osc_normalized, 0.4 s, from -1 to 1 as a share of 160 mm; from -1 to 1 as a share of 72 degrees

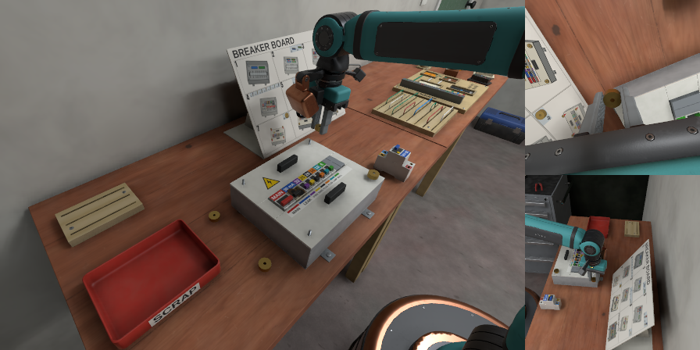R 608 -260 97, 0 0 -100, -85 52 0, 23. Base. Camera 488 373 460, 31 -69 -66, -90 -43 3

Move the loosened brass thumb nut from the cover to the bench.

[-0.015, -0.090, -0.170, 0.003, 0.002, -0.623, 1.00, 0.000, 0.000, 0.000]
